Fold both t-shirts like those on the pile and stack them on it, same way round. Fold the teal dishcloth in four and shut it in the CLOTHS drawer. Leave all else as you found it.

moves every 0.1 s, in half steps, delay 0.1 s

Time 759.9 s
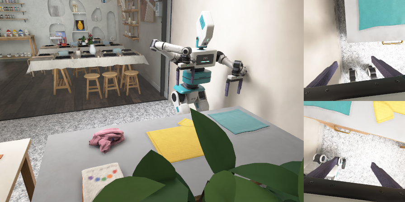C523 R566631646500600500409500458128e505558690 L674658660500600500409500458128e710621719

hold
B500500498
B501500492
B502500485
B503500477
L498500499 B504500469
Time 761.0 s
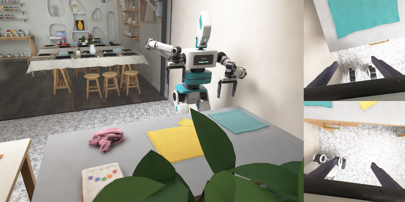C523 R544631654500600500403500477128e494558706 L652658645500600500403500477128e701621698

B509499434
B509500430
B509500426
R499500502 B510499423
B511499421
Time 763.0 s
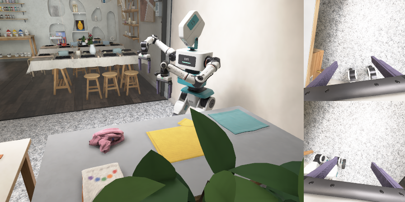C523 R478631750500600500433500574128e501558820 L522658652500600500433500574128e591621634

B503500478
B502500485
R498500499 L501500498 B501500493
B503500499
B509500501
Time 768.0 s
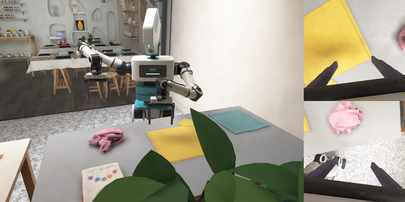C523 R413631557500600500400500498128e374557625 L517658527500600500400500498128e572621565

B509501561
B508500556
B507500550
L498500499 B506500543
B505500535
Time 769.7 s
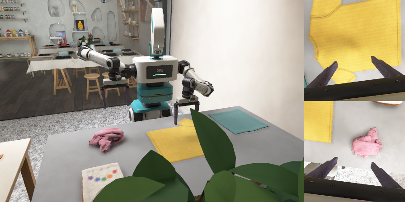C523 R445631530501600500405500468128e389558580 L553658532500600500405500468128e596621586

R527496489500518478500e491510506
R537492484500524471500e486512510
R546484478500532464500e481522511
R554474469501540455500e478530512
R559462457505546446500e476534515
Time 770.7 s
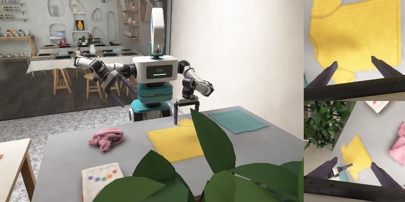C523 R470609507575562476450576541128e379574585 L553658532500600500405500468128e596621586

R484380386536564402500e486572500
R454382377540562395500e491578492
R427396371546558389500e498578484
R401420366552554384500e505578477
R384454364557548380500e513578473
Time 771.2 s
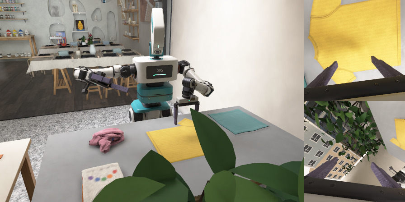C523 R456576470575491434564535568128e377597582 L553659532500600500405500468128e596621586

R377490367561542378500
R384534371565538375500
R401574377569534373500
R427608390570530371500e546548444
R459626409570528376500e551538445
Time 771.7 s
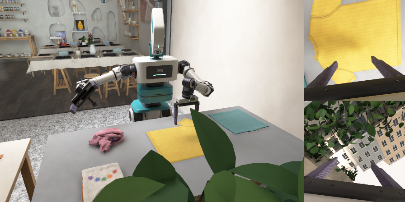C523 R428586438529482406557424531128e383612573 L553658532500600500405500468128e596621586

R488626430564528384500e553522441
R514618449559528395500e551510448
R528602465553528405500e551500448
R538588479549528415500e546484451
R544572491545530424500e545480458
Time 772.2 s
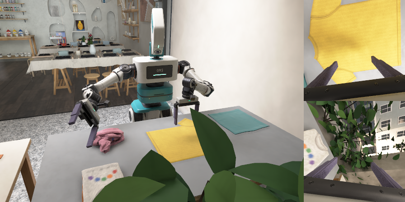C523 R429618422505525403460412476128e397617557 L553658532500600500405500468128e596621586

R546558499541532431500e544474459
R546546506538532439500e540470464
R544534512534532448500e538468468
R541524517532530454500e534468474
R535514520530530462500e533464476
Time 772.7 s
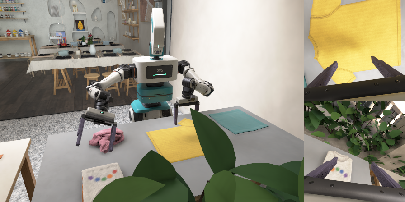C523 R442632424502556417411463473128e409610547 L553659532500600500405500468128e596621586

R531508523526528467500e531468478
R527504520522526474500e526472486
R523500520519524479500e523470487
R518496517514520483500e519478489
R515496514512516486500e513482494
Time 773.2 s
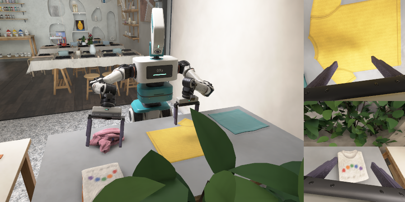C523 R450633429500573431400493493128e417601542 L553658532500600500405500468128e596621586

R510498511509512489500e509486497
R504498508506506494500e508492496
R502498504503502499500e504494498
hold
hold
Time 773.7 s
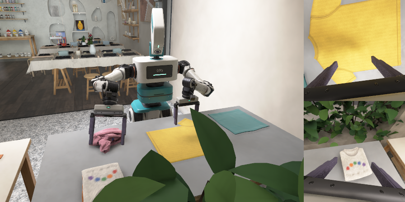C523 R451632432499577436400500501128e419598540 L553659532500600500405500468128e596621586

hold
R510508518502490504495 L502502508500510500495e514492504
R521514538506480506490 L503504517500518500490e527486510
R524518547506474509500 L505502522500520500500e529480510
R524518547508474510495 L505502522500522500485e532482514
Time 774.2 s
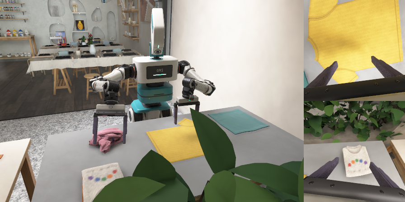C523 R454634437503578438401496491118e416598542 L554659534500600500403500477119e599620587

R524518547508474510500 L506504523500524500500e528482511
R528518549508472510494 L506504523502524501494e528478511
R525520553508470510500 L503504524502524501500e527478513
R527520554509470508494 L503504524500524500494e526476512
R527520554511470509500 L505506525500524500500e528478516
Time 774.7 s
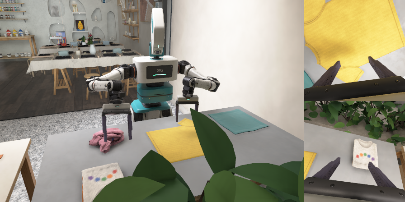C523 R462639451511583445408488464100e409600545 L555660541500600500400500500101e607614590

R528522556510470511494 L507504526502524501494e524476514
R529522557510470511500 L507504526502526501500e523472513
R526522558510470511494 L505506525500528500493e523476515
R526520558510468511500 L505504525500526500500e519488515
R528522559510468511493 L506504528502526501494
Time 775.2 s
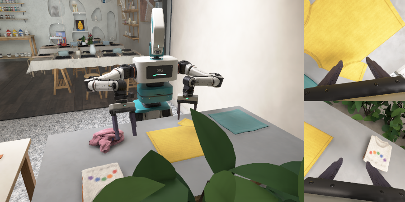C523 R469645467516588456424483437089e406601548 L557662548500600499403500525088e614607594

R530522560510468511500 L506506528502528501500
R528522559508468513494 L507506526500528500494
R528522559508468513500 L507504526500528500500
R527522561510466511493 L506504528501526498493
R527520561510466511500 L506506528501526498500
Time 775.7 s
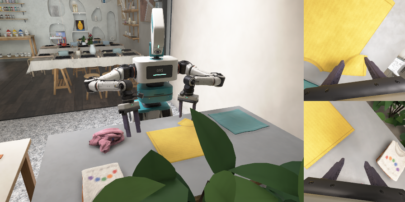C523 R478652486518594470453482414069e405602548 L559663556500600500414500552069e619608600

R525520560510468511494 L506506528500528500494
R528522559510470511500 L507506526500528500500
R526522558510470511494 L505504525500526500494
R525520557510468511500 L505504525502526501500
R525520557510468511494 L505504525502526501494
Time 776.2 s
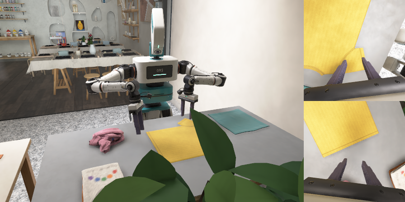C523 R485658502514598483483486402057e409603546 L560664563500600500431500572057e623609604

R523520556510470511500 L505506525500524500500
R523518553508472510495 L505506525501524498495
R521518552508472510500 L505504525501524498500
R522518550508472510495e525498488 L506504523500524500495
R520516549508474510500 L505504522500522500500
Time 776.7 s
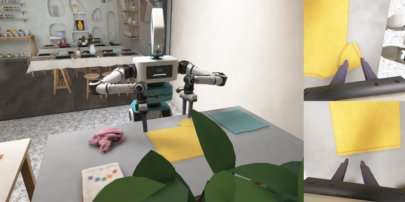C523 R491663516508599493510493401041e414605543 L562666570500600500448501586041e625609607

R519514548506474509495 L505504522502522501495
R520516546506474509500 L506504520502522501500
R519514541506478509500 L505504518500518500500
R510508525504486505500 L502502511500510500500
L499500504500504500500
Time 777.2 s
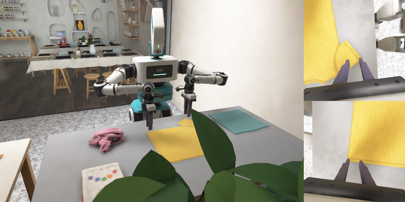C523 R496667528500600500533500406036e421606540 L563667575500600500466500594036e628609612

hold
R501500498
R501502498
R500506500 L500506500
R500514500 L500514500
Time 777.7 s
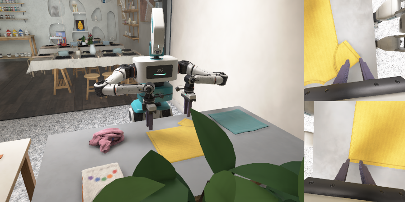C523 R496667528500600500533500406036e422606540 L563667575500600500467500594036e628609612

R498524499 L502524501
R498532499 L502532504
R498534499 L502534504
R498532499 L501532503
R499526502 L502526501
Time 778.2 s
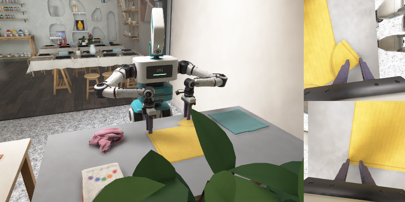C523 R496676528500600500534500406036e422610541 L563675576500600500467500594036e628613614

R500516500 L502518501
R500508500
hold
hold
R500506500 L500506500
R500508500 L500510500
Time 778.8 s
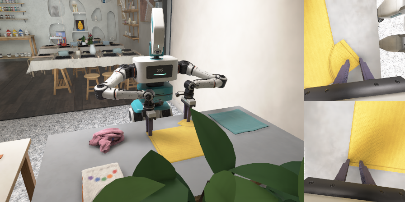C523 R496678528500600500533500406036e421611541 L563678576500600500467500594036e628614615

R500508500
hold
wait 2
R501506498502500501494 L501508498500500500493
R501504496502500501490 L502506497500500500490
R502504494502500501490 L503506495501500498490
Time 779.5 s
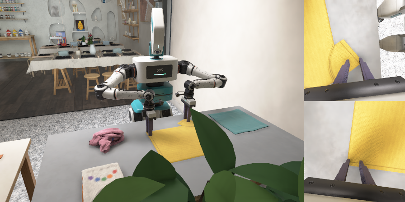C523 R496678528500600500533500406036e422611541 L563678576500600500467500594036e628614615

R502504494500500500490 L503506492
R502504494500500500492 L503506492500500500490e499494497
R502504494500500500490 L503506492500500500490
R502504494 L504506493500500500490
R503504495503500499495 L503506495500500500490
